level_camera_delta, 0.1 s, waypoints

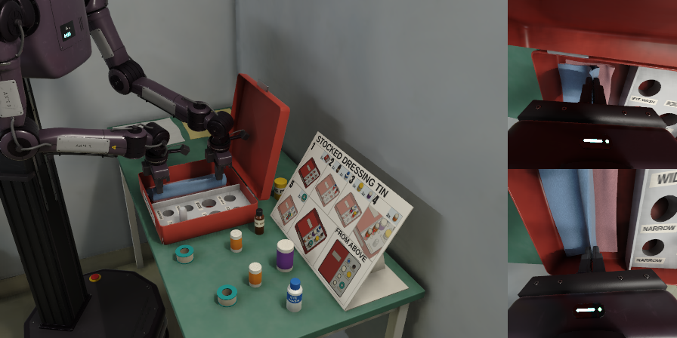R -304 814 1257, -7 98 17, 39 18 -90, 3. L -119 813 1336, -8 98 18, 39 20 -90, 2. Base. Camera 868, 0 51 86, 100 0 0

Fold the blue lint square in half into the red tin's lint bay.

R503507493502500502503 L504507492498499499498 B500500500
